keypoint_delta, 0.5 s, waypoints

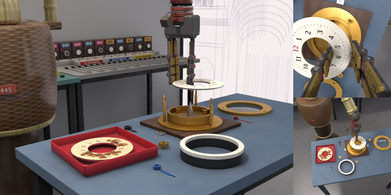R 101 193 1057, 1 100 0, -82 0 57, 38. Camera 334, 0 23 97, 100 1 0

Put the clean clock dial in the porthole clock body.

R481521510491500506505499496
